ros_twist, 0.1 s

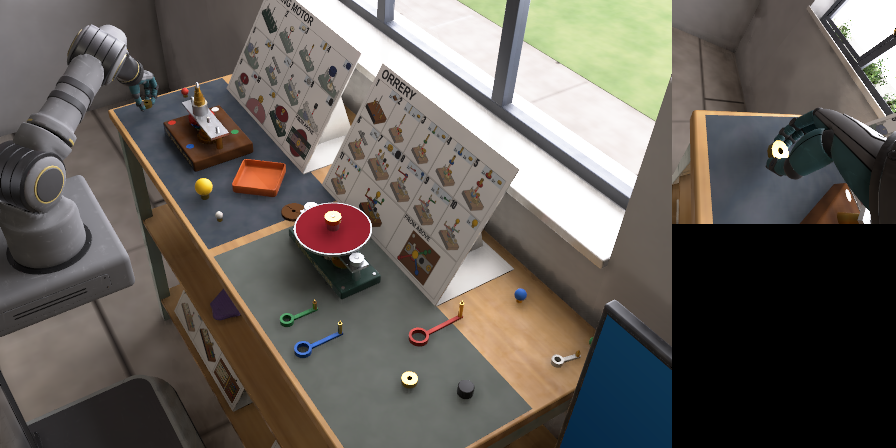R 411 487 34, 0 0 -100, 79 62 0, 20, tips 13 23 104, 20 55 105, 6 56 105. Base. Camera -8 -1118 1043, 39 64 -66, 86 -52 0

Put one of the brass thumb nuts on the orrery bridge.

twist: {linear: {x: 0.104, y: -0.138, z: 0.124}, angular: {x: 0.01, y: -0.01, z: 0.32}}
gripper: {position: 0.005}
thumb: {thumb_x: 0.000, thumb_y: 0.000, thumb_z: 0.000}
index: {index_x: 0.000, index_y: 0.000, index_z: 0.000}
middle: {middle_x: 0.000, middle_y: 0.000, middle_z: 0.000}
cmd_vel: {linear: {x: 0.000, y: 0.000}, angular: {z: 0.00}}
